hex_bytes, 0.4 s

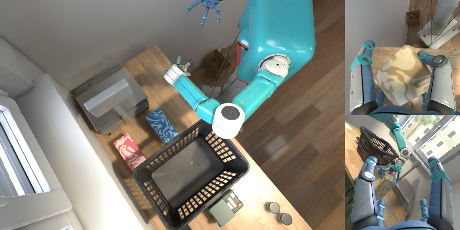R 139 715 694, -38 7 -92, -92 -1 38, 126, tips 0 -73 123, 72 0 123, 0 72 123, -72 0 123. L 28 894 503, 8 84 54, 99 -1 -13, 83, tips 0 47 123, 75 0 121, 0 -49 123, -75 0 121. Camera 1084, 0 96 29, 100 0 0

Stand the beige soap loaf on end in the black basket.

8008008008008008000008008008008008008008008008008008008006F07EA4098B481671F753800800800800800800800800800800800800
